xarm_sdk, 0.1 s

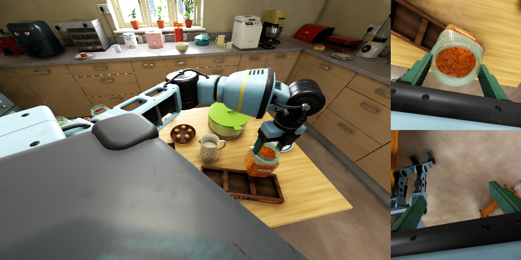R 286 -460 351, -23 0 -97, 0 -100 0, 110. L 480 45 238, -1 0 -100, 78 -63 -1, 79. Base. Head 42 46. Camera 106 54 619, 52 46 -72, 67 -74 0
right.set_servo_cartesian([285.9, -459.9, 351.2, 179.8, 13.2, 0.0])
right.set_gripper_position(850)
left.set_servo_cartesian([479.9, 45.3, 238.0, -179.3, 0.2, 51.1])
left.set_gripper_position(610)
base.move(0.0, 0.0, 0.0)
head.move(42.0, 46.0)

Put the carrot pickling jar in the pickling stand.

right.set_servo_cartesian([285.2, -460.0, 351.2, 179.9, 13.2, 0.1])
left.set_servo_cartesian([485.4, 1.8, 216.0, -179.3, 0.2, 50.1])
left.set_gripper_position(541)
base.move(0.1, -0.1, 0.0)
head.move(41.9, 46.1)
